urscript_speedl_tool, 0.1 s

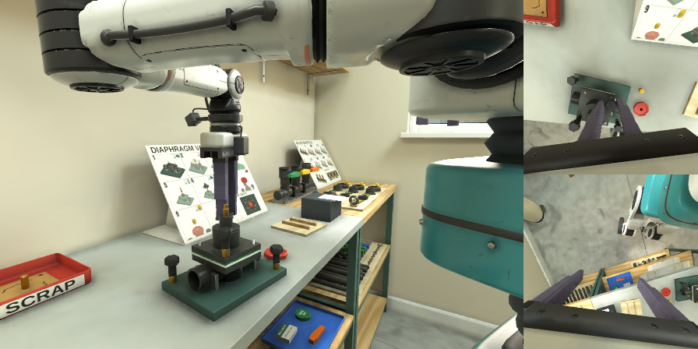R 436 -37 716, 0 100 0, -86 0 -51, 128. L -74 160 589, 0 100 0, 31 0 95, 32. Base. Camera 1113, 0 13 99, 100 0 0

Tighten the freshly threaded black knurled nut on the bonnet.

speedl(in_tool([0.000, 0.000, 0.000, 0.00, 0.00, 0.00]), a=5) # right
rq_move(0) # right
speedl(in_tool([0.000, 0.000, 0.000, 0.01, 0.00, -2.21]), a=5) # left
rq_move(192) # left
set_base([0.000, 0.000, 0.00])
